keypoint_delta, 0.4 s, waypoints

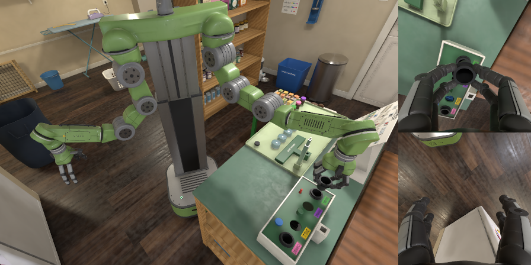R -675 748 566, 0 100 0, 13 0 -99, 126, tips 18 -74 147, 18 74 147, -18 74 147, -18 -74 147. L 439 672 402, 0 100 0, 89 0 -46, 28, tips 19 21 146, 18 -23 147, -18 -22 147, -18 21 146. Base. Camera 853, -5 69 72, 100 8 0

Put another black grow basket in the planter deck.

R501500501499500500499499500m500500500r500500500 L501500502487499506513499492t500496499i500508498m500507498r500492498 B538437500
